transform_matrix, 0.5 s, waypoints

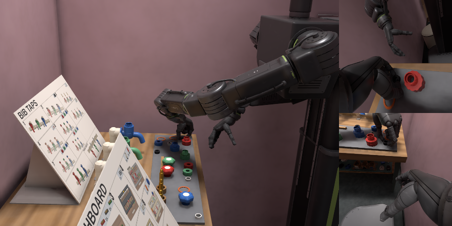R 207 -199 -25, -3 54 -84, 84 -44 -31, 81, tips 13 -10 103, 18 89 104, 3 90 105, -11 90 102, -24 88 86. L 366 -184 9, 0 0 -100, 77 64 0, 9, tips 14 -24 91, 15 -54 92, 5 -37 62, -9 -34 56, -18 -33 50. Camera 573 1100 570, -11 -94 -33, -99 10 3
right matrix: 0.543 0.840 -0.028 0.207 0.715 -0.444 0.540 -0.199 0.441 -0.313 -0.841 -0.025; gripper: 0.081; thumb: 0.013 -0.010 0.103; index: 0.018 0.089 0.104; middle: 0.003 0.090 0.105; ring: -0.011 0.090 0.102; little: -0.024 0.088 0.086
left matrix: -0.644 0.765 -0.002 0.366 0.765 0.644 -0.002 -0.184 0.000 -0.003 -1.000 0.009; gripper: 0.009; thumb: 0.014 -0.024 0.091; index: 0.015 -0.054 0.092; middle: 0.005 -0.037 0.062; ring: -0.009 -0.034 0.056; little: -0.018 -0.033 0.050

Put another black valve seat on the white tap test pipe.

right matrix: 0.541 0.841 -0.028 0.207 0.717 -0.443 0.539 -0.198 0.440 -0.311 -0.842 -0.025
left gripper: 0.000; thumb: 0.014 -0.029 0.089; index: 0.016 -0.046 0.089; middle: 0.005 -0.037 0.059; ring: -0.009 -0.034 0.053; little: -0.017 -0.033 0.048
